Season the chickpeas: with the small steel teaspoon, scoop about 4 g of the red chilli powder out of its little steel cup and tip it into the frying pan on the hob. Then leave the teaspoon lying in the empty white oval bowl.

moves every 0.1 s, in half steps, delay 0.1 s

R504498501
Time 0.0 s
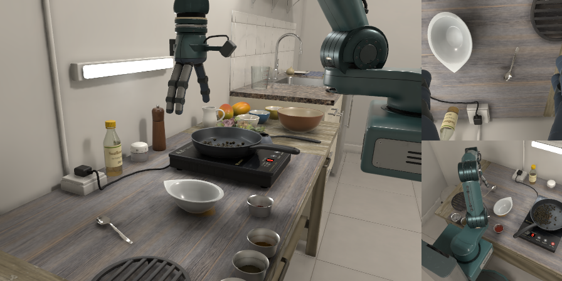C517 R491530410500600500457500410106t500437622i510562623m490562623e545453419

R504504501
R502518501e498520499
R502534501e498538499
R504546501e498546499
R504548501e498544499
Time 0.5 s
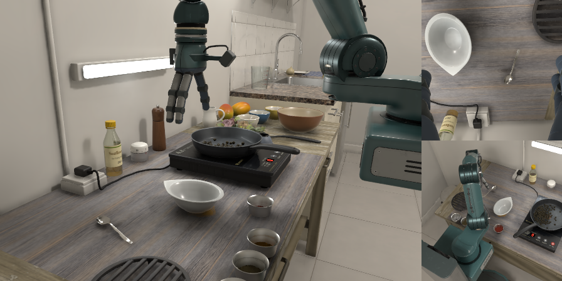C517 R491535410500600500457500410106t500437622i510562623m490562623e545457419

R504542501e498542499
R502530501e503540499
Re503524499
hold
R504498501
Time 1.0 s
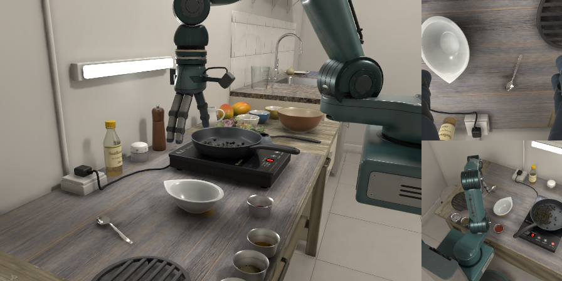C517 R491544410500600500457500410106t500437622i510562623m490562623e545467419

hold
hold
R511500497497486495500t500504500i500496500m500496500
R520500496495472490500t500512500i500488500m500488500
R525502495495466488500t500509501i500494501m500494501
R525502495496464486500t500510503i500493502m500493502
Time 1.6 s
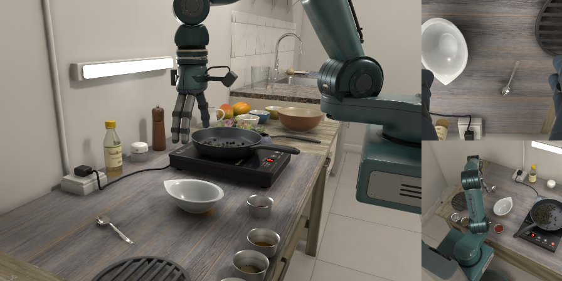C517 R493544410504600498466500406102t500441623i510557624m490557624e545467419

R525502495496464484500t500498499i500499499m500499499
R525504495498466487500t500499499
R525504495500466487500t500499498
R524504497500466485500t500503499
R524504497500466485500t500516501i500488501m500488501
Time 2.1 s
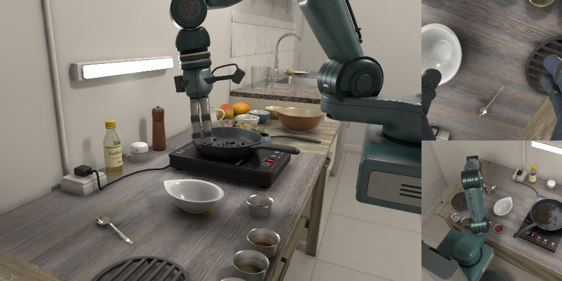C517 R499545408517599500498500400091t500446623i510552623m490552623e543468418

R524506497502466486500t500501500i500498500m500498500
R524506497502466486500t500509501i500491501m500491501
R525506495502466486500t500494499i500504499m500504499
R524508497504466487500
R524508497506466487500
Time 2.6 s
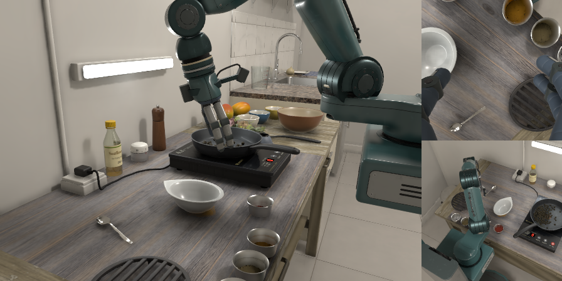C517 R504546407527596507526500403077t500455623i510546624m490546624e541470415

R524508497506466487500
R525510499506466487500i500501500m500501500
R525512499508464488500
R525512499509464490500
R525512499509466490500
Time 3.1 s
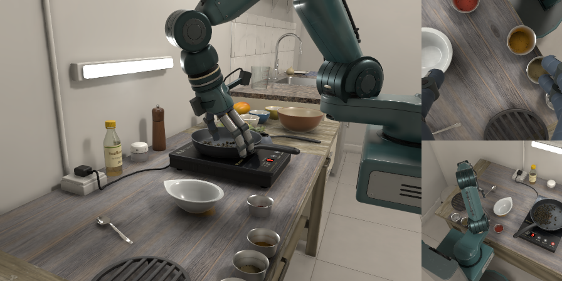C517 R511549407535591524558500418087t500449622i510550623m490550623e540471411

R525512501509466490500
R525514501509466490500
R527516502511466491500
R526518504513466491500
R525520506513466491500
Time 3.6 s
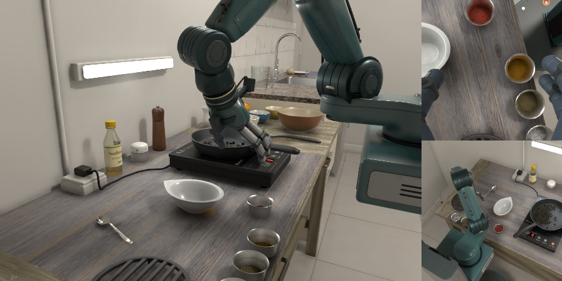C517 R517553407532585543581500441087t500449622i510550623m490550623e541472405

R527522506513466493500
R529524509513466493500
R528528511514468494500
R529534513516468496500
R531544520516468496500
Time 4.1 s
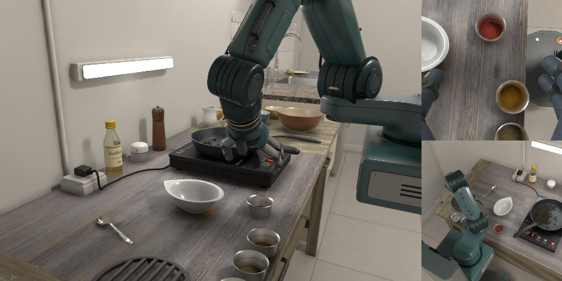C517 R523559409522577560594500466087t500449622i510550623m490550623e542473398

R533554529516470496500
R531564537513480498500
R524570543511490499500
R516568545508496500500
R508560542504500499500
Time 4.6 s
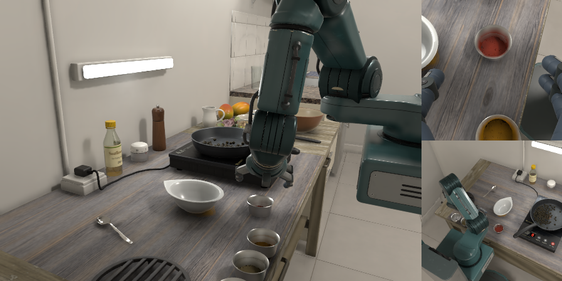C517 R530575418508566575599500490087t500449622i510550623m490550623e538483388

R505552537
R503544532500500500500
R502526520
hold
hold
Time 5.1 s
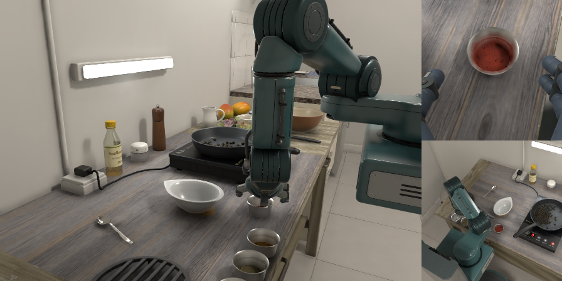C517 R531588426508564576599499490087t500449622i510550623m490550623e532494388

hold
hold
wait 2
R503498503
hold
hold
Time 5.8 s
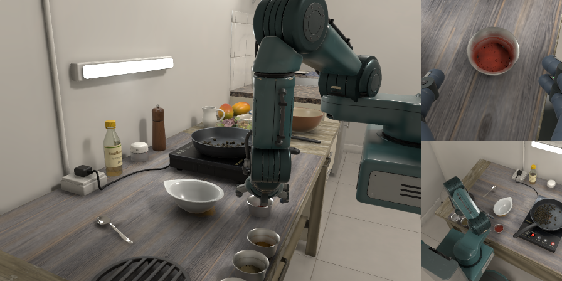C517 R531588427508564576599499490087t500449622i510550623m490550623e532494388

R502498501
hold
R505506506
R505522518
R506530527
R506532529
R508530530
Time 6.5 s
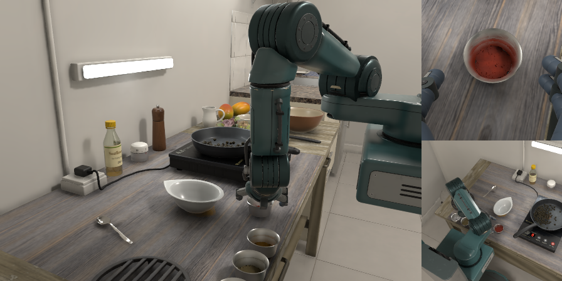C517 R532592430508564576599499490087t500449622i510550623m490550623e530498389

R506526527
R505522525
R506518523
R505512518
R503506509
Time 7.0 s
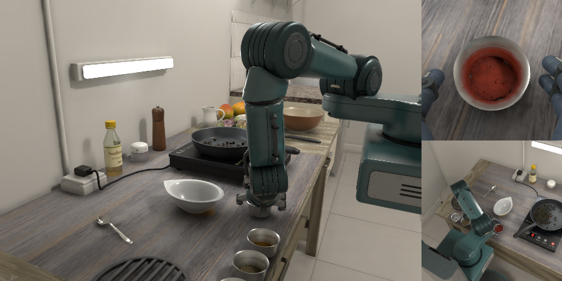C517 R533599437508564576599499490087t500449622i510550623m490550623e528505393

hold
hold
Rt500505500i500495500m500495500
hold
Ri500495500m500495500
Rt500502500i500495500m500495500
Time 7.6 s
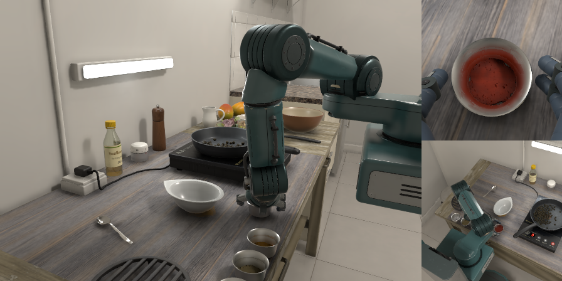C517 R533599438508564576600500490078t500453622i510546623m490546623e528505394

Ri500494500m500494500
Rt500502500i500494500m500494500
Rt500503500i500494500m500494500
Rt500504500i500495500m500495500
Rt500504500i500495500m500495500
Rt500504500i500495500m500495500
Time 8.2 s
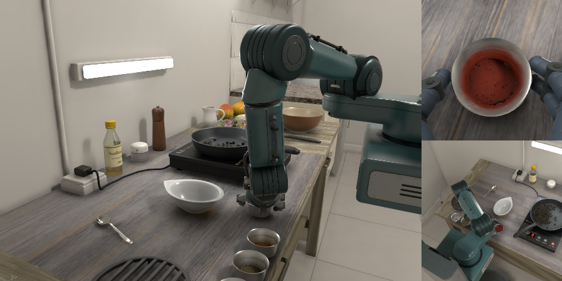C517 R533599438508564576600500490067t500456622i510538623m490538623e528505394

Rt500504500i500495500m500495500
Rt500504500i500495500m500495500
Rt500499500i500500501m500495500
Ri500501500m500495500
Rm500495500
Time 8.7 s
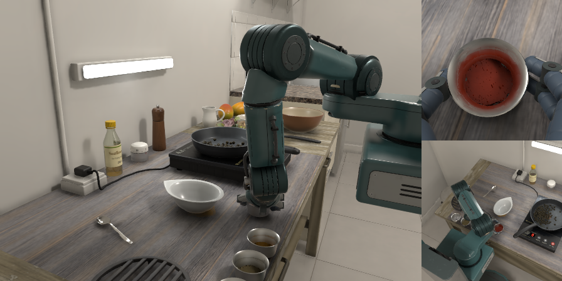C517 R533599438508564576600500490059t500460622i510535623m490531623e528505394

Rm500495500
Rt500503500i500499500m500499500
Rt500508500i500496500m500498500
Rt500512499i500493499m500495499
Rt500511499i500493499m500493498
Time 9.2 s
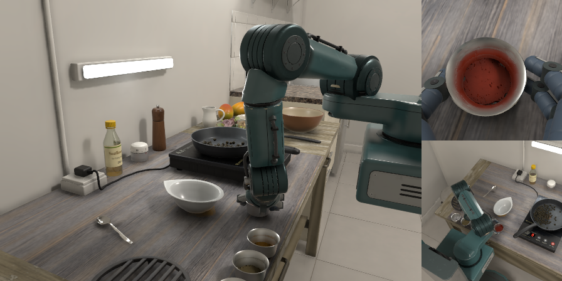C517 R533599438508564576600500490058t500460622i510535623m490529623e528505394

Rt500510499i500491499m500491498
Rm500490498
hold
hold
hold
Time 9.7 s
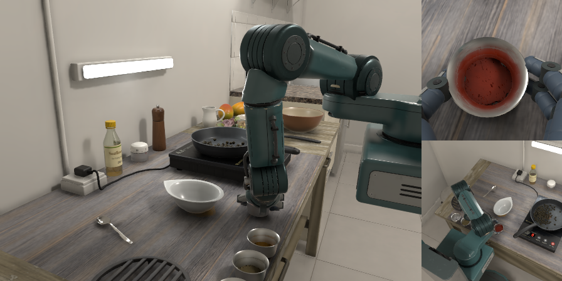C517 R533599438508564576600500490055t500462622i510534623m490529623e528505394

R502486501
R502472501502500501500
R502448501515494500500
R503432499530488499500e520480469
R503440497536486499500
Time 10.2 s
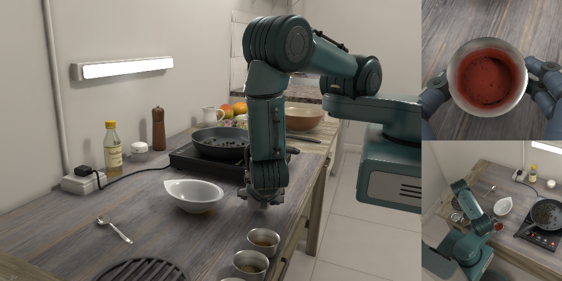C517 R533594438507561579600500492055t500462622i510534623m490528623e529501393

R504460499534484492500
R504480501522472463500
R502492501509462430500
R501498503502458411500
R503500503502458406500
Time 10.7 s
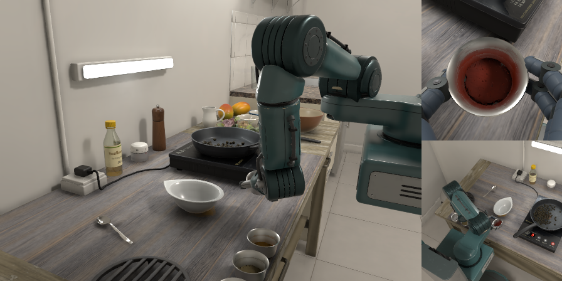C517 R533584437499542591596474513055t500462622i510533623m490528623e531503384

R504500501502458406500
R503498499501458408500
R502498501499458408500
R502500501501460410500
R504500501500468431500
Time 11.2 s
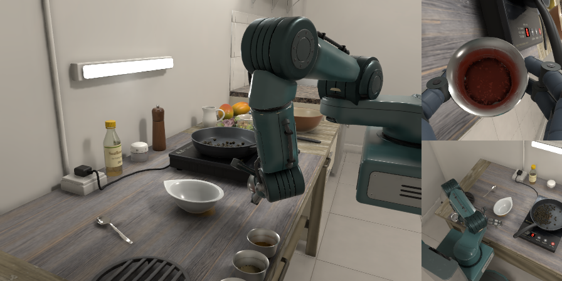C517 R533584437500541591533414539055t500462622i510533623m490528623e527503381

R504498501499478456500
R502498501500484466500
R502498501501486469500
R501498503501486469500
R502500501500488473500
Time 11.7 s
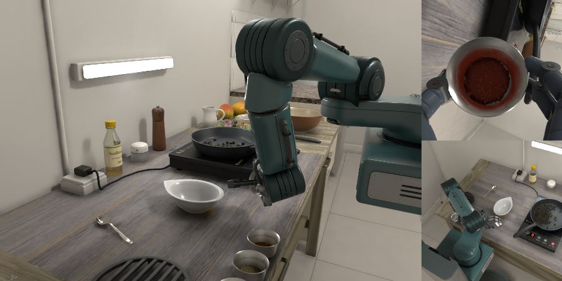C517 R533584437500541591483410540055t500462622i510533623m490528623e525504379

R503500499499492483500
hold
hold
hold
hold
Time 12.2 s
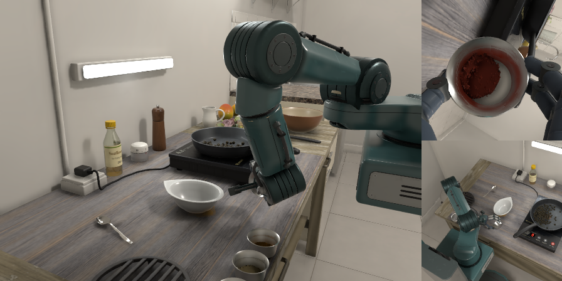C517 R533584437499541591468414539055t500462622i510533623m490528623e520505378

hold
hold
hold
hold
R504500501504494499500
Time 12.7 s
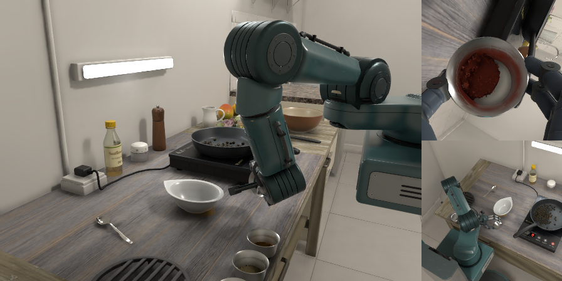C517 R533584437499541591468414539055t500462622i510533623m490528623e520505378

R504500501507488498500
hold
R504498501502498501500
hold
hold
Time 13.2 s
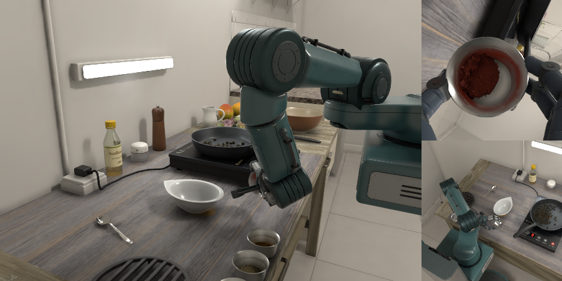C517 R533584437495538592466413534055t500462622i510533623m490528623e521508376

hold
hold
hold
R504500501
hold
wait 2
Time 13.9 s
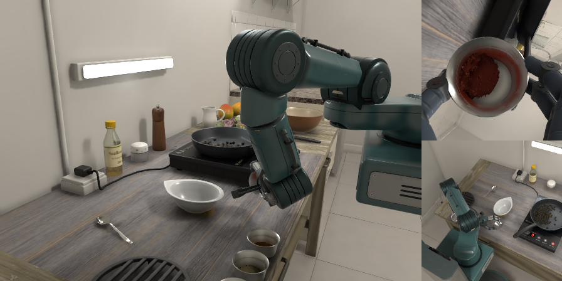C517 R533584437495538592466413534055t500462622i510533623m490528623e521508375

R502498501498516539500
R502498501495532578500e503500499
R504498501494538594500
R504500501494540594500
R502500501494540594500
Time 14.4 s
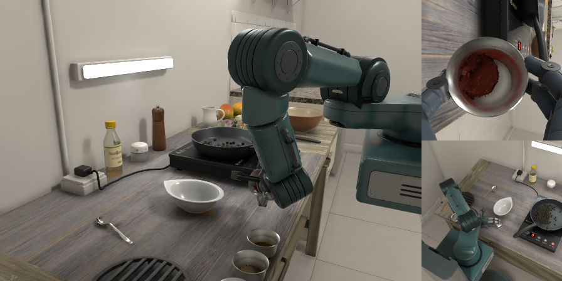C517 R533584437495538592523411539055t500462622i510533623m490528623e522508375

R502498501496540595500
R502498501495540597500
R502498501493540596500
R504500501494540594500
R504502501494538588500
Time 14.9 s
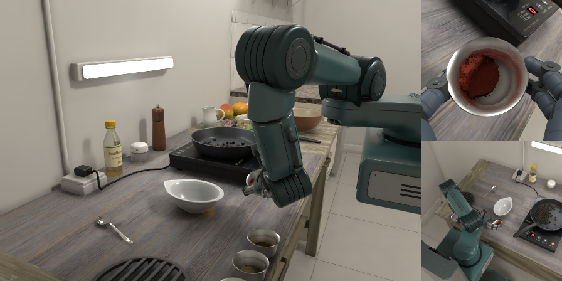C517 R533584437495539592592467519055t500462622i510533623m490528623e525506376

R502510501485532556500
R501520503475522521500
R501530504470518503500
R501538503469516499500
R501544503473514500500
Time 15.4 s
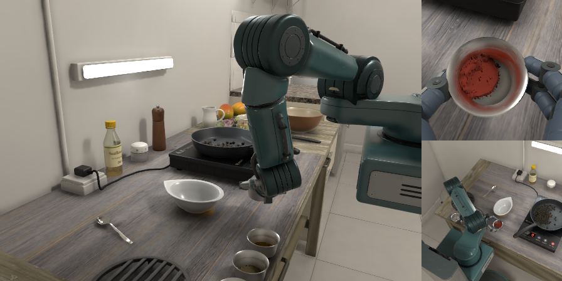C517 R533590437503554584600500496055t500462622i510533623m490528623e524503384

R502542501479510502500
R502534501
R504524501496502501500
R502514501
R502506501t500508500i500494500m500493499
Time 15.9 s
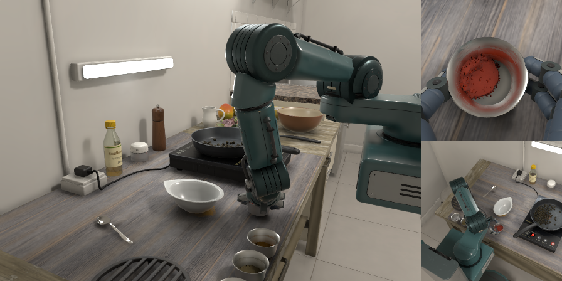C517 R533599437508564576599499490055t500462622i510533623m490528623e521505390

Rt500503500i500498500m500498500
Rt500499500i500501500m500501500
Rt500498500i500502500m500502500
Rt500497500i500503500m500503500
Rt500496500i500504500m500504500
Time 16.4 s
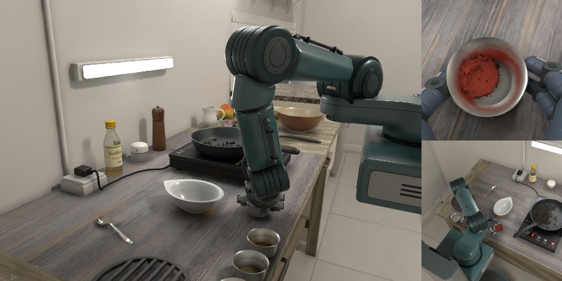C517 R533600437508564576599499490059t500459622i510535623m490530623e521506390

Rt500489500i500512500m500517500
Rt500485500i500516500m500521500
Rt500490500
Rt500496500
hold
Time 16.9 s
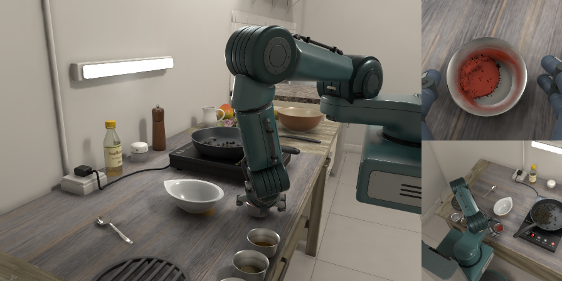C517 R533600437508564576599499490091t500445622i510551623m490550623e521506390

Rt500501500
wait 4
Rt500499500i500501500m500501500
Rt500497500i500504500m500504500
Rt500493500i500507500m500507500
Rt500491500i500509500m500509500
hold
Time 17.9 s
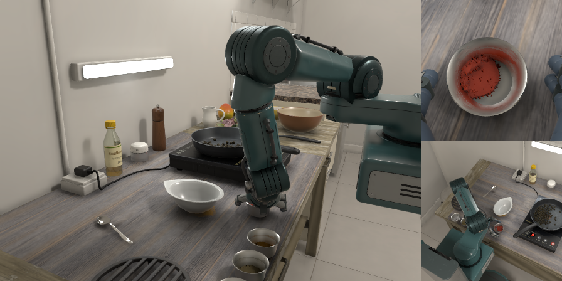C517 R533600437508564576599499490098t500443622i510556623m490556623e521506390

hold
Ri500501500
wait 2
R501482484
R499460468t500504500i500496500m500495500
R493440462497502501500t500512500i500488500m500488500
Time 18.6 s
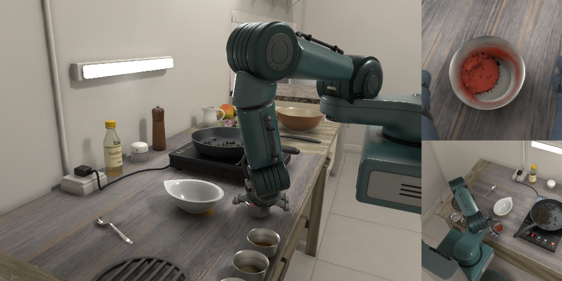C517 R533597435508564576599499490106t500437622i510563623m490562623e522505389

R487428469493508502500t500512500i500488500m500488500
R478424476487518502500t500510500i500489500m500489500
R472426483482524503500t500507500i500489499m500489498
R465442483480528504500t500506499i500489495m500488494
R462462480479532506500t500505499i500489492m500488490
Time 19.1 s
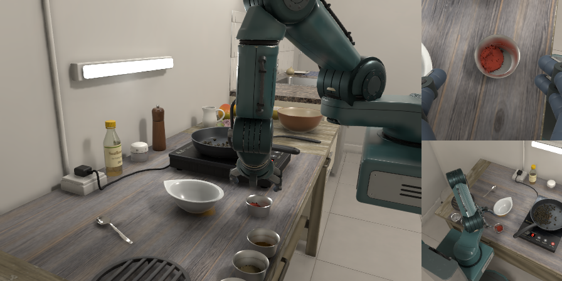C517 R527579428516573567597500477078t500452623i510545623m490544623e528483394

R458476479481534507500t500506497i500487487m500488488
R454482480484534505500t500507494i500489490m500489491
R453486483486532506500t500509491i500490493m500489495
R453488483487532509500t500511488i500490497m500490498
R453490483489534509500t500510491i500489499m500492499
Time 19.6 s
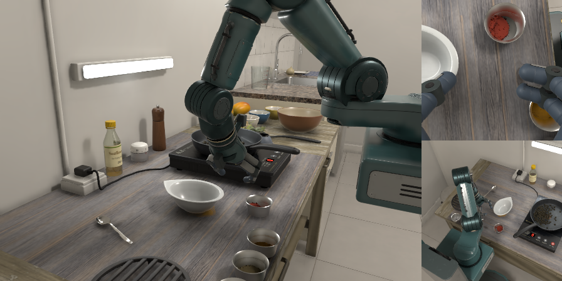C517 R516574422528582549587499451052t500462617i510528610m490527610e529478402

R452490485489536509500t500508495i500495500
R454492486488534511500t500506498i500495500m500495500
R454492488490534512500t500505500i500497500
R454492488492534512500t500509500
R454494488493534510500t500508499i500497499m500498499
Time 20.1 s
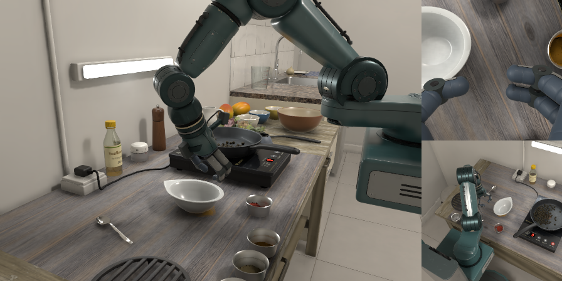C517 R502571417534590529565500424029t500475608i510518609m490518609e525481407

R455496488492536512500t500503500i500499500m500499500
R457496489492536512500t500500499i500498499m500498499
R457496489494534513500t500506497i500493497m500493497
R459496490494534513500t500502500i500500501m500501500
R459498490495536515500t500504500i500498500m500498500
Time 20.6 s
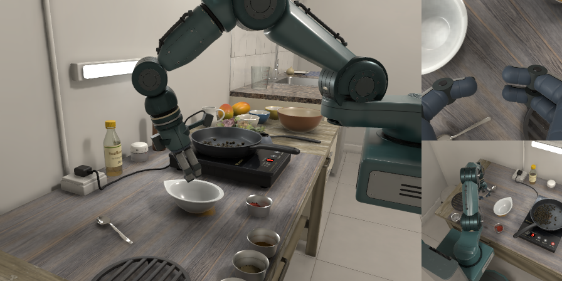C517 R490571414531594514541500409020t500481607i510515608m490515608e521486409

R461500492496536513500t500499502i500504502m500504502
R461500492498534514500
R463502493498534514500
R463504493500534515500m500501500
R464506495500534515500
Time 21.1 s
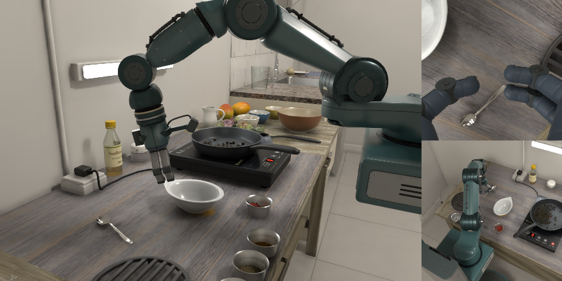C517 R478571411521598501506500400020t500483608i510517609m490517609e518490411

R462508495500534515500
R464510495500536515500
R464510495502536513500
R464512495504536514500
R464514495504534514500
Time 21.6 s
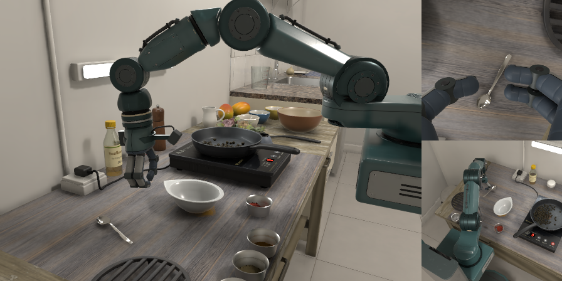C517 R467574409509600498474500404020t500482608i510517609m490517609e516494411

R466516496504534514500
R468520494505536512500
R472526496507536511500
R480538498507532511500
R488550498506528508500
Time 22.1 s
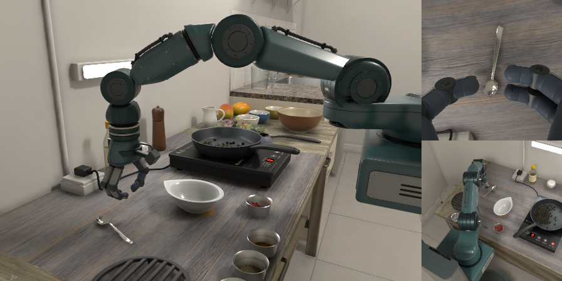C517 R457580408498600502444500417020t500482608i510517609m490517609e513501408

R496554501503520505500
R502552501501512504500
R504546501501506503500
R504538499
R504522499
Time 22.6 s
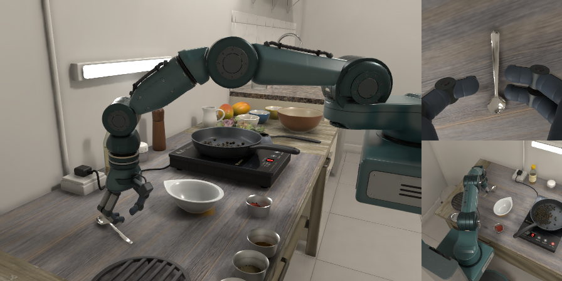C517 R456593408495600505433500426020t500482608i510517609m490517609e511510407

R504506501499500502500
hold
hold
hold
hold
R503514499500502500500
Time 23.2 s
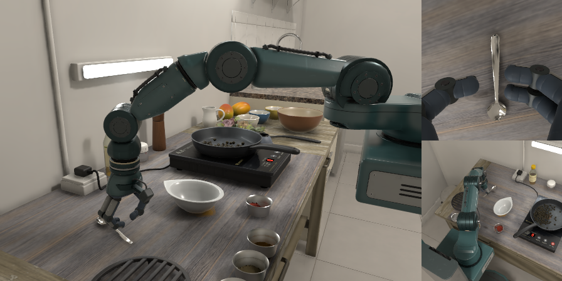C517 R456596408494600505433500426020t500482608i510517609m490517609e510512407

R501528496
R499532497500502500500
R501528498
R504524501
R504520501
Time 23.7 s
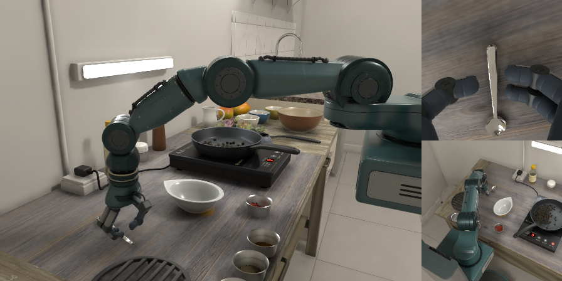C517 R455602407495600505432500427020t500482608i510517609m490517609e510519406

R504518501
R504514501
R504506501
hold
hold
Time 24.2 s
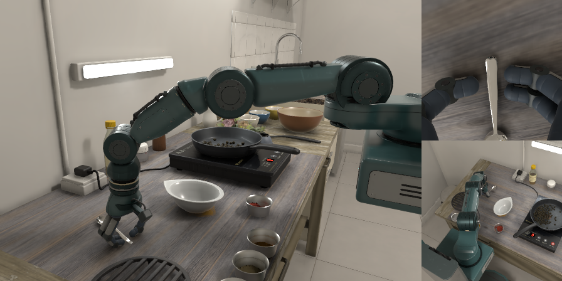C517 R455607407495600505432500427020t500482608i510516608m490517609e510524406

hold
R504500501t500504500i500497501m500496500
Rt500505500i500496501m500495500
hold
Rt500503500i500496501m500495500
R506500502t500502500i500496501m500495500
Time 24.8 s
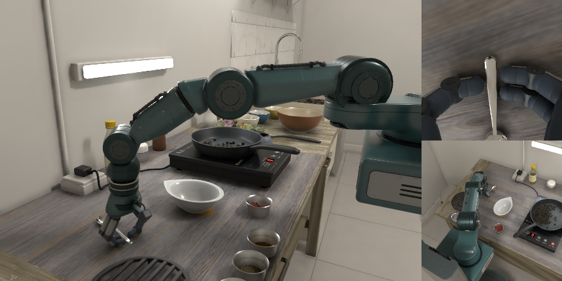C517 R455607407495600505432500427011t500487608i510513608m490512609e510524406

Rt500503500i500496501m500495500
Ri500496501m500495500
Rt500503500i500496501m500495500
Rt500498500i500496501m500500499
Ri500496500m500501499
